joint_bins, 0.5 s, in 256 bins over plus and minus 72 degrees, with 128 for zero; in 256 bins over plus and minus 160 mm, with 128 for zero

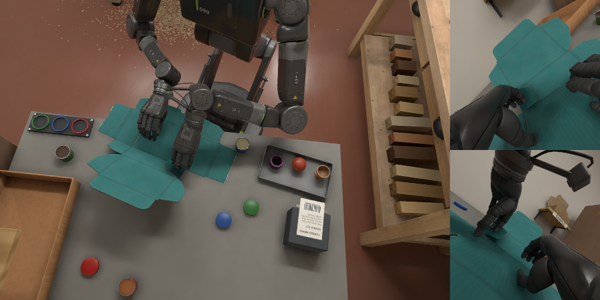R joints 10 23 -49 118 -43 -48 63, 456 -40 24, 68 14 -72, 70 15 70, 26, tips 16 30 120, 21 71 125, 4 71 125, -12 72 122, -27 74 109. L joints 44 26 -58 115 9 -93 64, 478 82 36, 14 1 -99, -99 -7 -14, 68, tips 15 -5 125, 21 -87 126, 4 -90 126, -13 -90 121, -27 -92 108. Torso joints 282. Base. Camera 776 340 1009, -36 -13 -92, -44 89 4

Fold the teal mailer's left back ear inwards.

128 130 128 133 131 125 125 130 128 127 129 128 128 128 128 128 128 128 128 128 128 128 128 134 128 130 137 135 118 126 148 128 121 128 128 135 128 128 136 128 128 136 128 128 139 129 129 128 128 128
